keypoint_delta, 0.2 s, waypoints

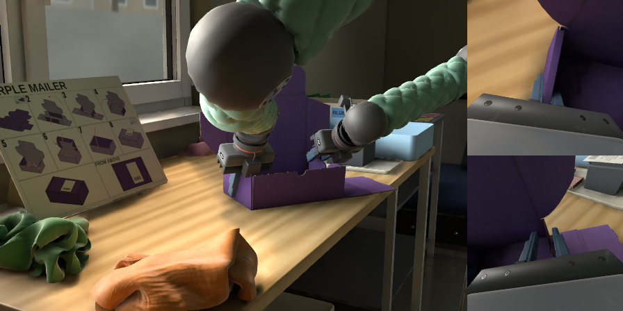R 202 258 1302, -34 49 80, 92 1 38, 29. L 6 314 1193, -19 87 45, 92 -1 40, 9. Base. Camera 338, 0 19 98, 100 0 0

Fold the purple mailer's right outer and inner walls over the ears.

R520449530501531473483536469 L500503499491499500507499507 B500500500
